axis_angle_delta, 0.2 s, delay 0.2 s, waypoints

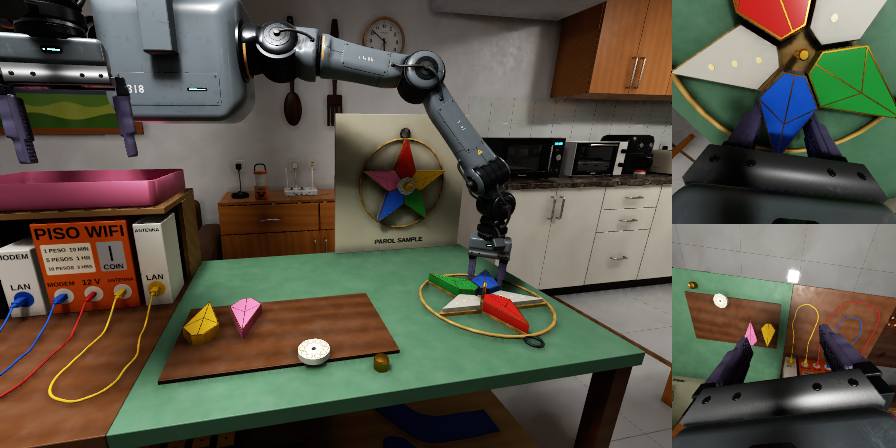R 458 36 377, 2 6 -100, 42 -91 -4, 94. L 136 770 23, 0 0 -100, -50 -87 0, 58. Base. Camera 885 326 396, -96 6 -27, 6 100 0

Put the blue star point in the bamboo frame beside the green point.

right position: 0.0 0.0 0.0
left position: 0.0 0.0 0.1; rotation: 0.61 0.55 0.57 0.3; gripper: 7.4
base: 0.0 0.0 0.0
